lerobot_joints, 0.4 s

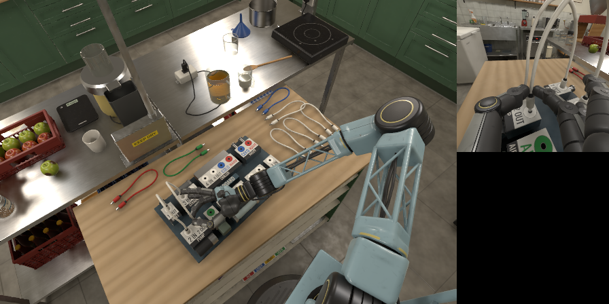R joints 81 81 50 127 43 23 -68, 574 -7 120, 47 84 -27, 87 -49 2, 3, tips 0 -18 176, 30 100 174, 0 8 179, -30 100 174. Torso joints 653. Base. Camera 194 151 1087, 40 -38 -83, -76 -65 -7
{"j1.pos": 80.6, "j2.pos": 81.4, "j3.pos": 50.3, "j4.pos": 126.6, "j5.pos": 42.7, "j6.pos": 23.2, "j7.pos": -67.8, "grip.pos": 2, "thumb_x.pos": 0.0, "thumb_y.pos": -18.1, "thumb_z.pos": 175.8, "index_x.pos": 30.3, "index_y.pos": 100.0, "index_z.pos": 174.4, "middle_x.pos": 0.0, "middle_y.pos": 8.3, "middle_z.pos": 178.8, "ring_x.pos": -30.3, "ring_y.pos": 100.1, "ring_z.pos": 174.1, "t1.pos": 653.2, "forward.pos": 0.0, "left.pos": 0.0, "turn_left.pos": 0.0}

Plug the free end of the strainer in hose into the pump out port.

{"j1.pos": 80.6, "j2.pos": 83.1, "j3.pos": 49.6, "j4.pos": 125.5, "j5.pos": 41.8, "j6.pos": 23.8, "j7.pos": -68.7, "grip.pos": 0, "thumb_x.pos": 0.0, "thumb_y.pos": 13.3, "thumb_z.pos": 159.4, "index_x.pos": 30.3, "index_y.pos": 98.1, "index_z.pos": 175.3, "middle_x.pos": 0.0, "middle_y.pos": -38.2, "middle_z.pos": 145.2, "ring_x.pos": -30.3, "ring_y.pos": 94.7, "ring_z.pos": 176.6, "t1.pos": 653.2, "forward.pos": 0.0, "left.pos": 0.0, "turn_left.pos": 0.0}
